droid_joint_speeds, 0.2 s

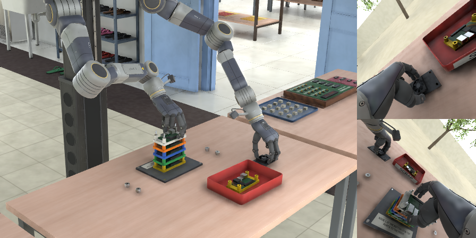R joints 14 54 -113 100 10 -87 102, 385 15 934, 6 -3 -100, 100 2 6, 57, tips 15 10 124, 24 83 125, 6 82 125, -10 42 56, -22 42 51. L joints 40 59 -115 49 45 -20 48, 605 279 821, 0 0 -100, -100 1 0, 47, tips 15 -16 124, 23 -78 126, 7 -78 125, -10 -40 67, -21 -39 60. Torso joints 734. Base. Camera 1613 -1261 1686, -64 68 -37, 72 69 1

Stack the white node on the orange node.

[0.01, 0.11, 0.19, 0.25, 0.14, -0.23, -0.14, 0.34, 0.000, 0.006, 0.000, 0.000, -0.006, 0.000, 0.000, 0.000, 0.000, 0.000, -0.002, 0.022, 0.000, -0.001, 0.011, 0.00, 0.00, 0.00, 0.00, -0.01, 0.00, 0.00, 0.50, 0.000, 0.000, 0.000, 0.000, 0.000, 0.000, 0.000, 0.000, 0.000, 0.000, 0.000, 0.000, 0.000, 0.000, 0.000, 0.000, 0.000, 0.000, 0.00]
